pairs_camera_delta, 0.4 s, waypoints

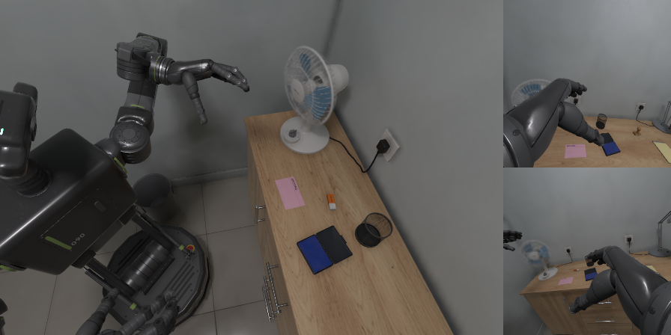R -190 220 438, 26 -38 89, 94 -10 -31, 96, tips 15 -12 123, 21 106 124, 4 106 125, -13 107 122, -28 104 102. L -63 -145 574, 61 78 10, -79 61 8, 96, tips 15 12 123, 21 -106 124, 4 -106 125, -13 -107 122, -28 -104 102. Camera 845, 0 -56 -83

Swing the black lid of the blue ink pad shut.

R: position x=+0 y=+0 z=+0 | L: position x=+0 y=+0 z=+0 grip=-25 index index_x=-5 index_y=+0 index_z=+0 middle middle_x=+2 middle_y=+63 middle_z=-46 ring ring_x=+3 ring_y=+68 ring_z=-51 little little_x=+7 little_y=+68 little_z=-29
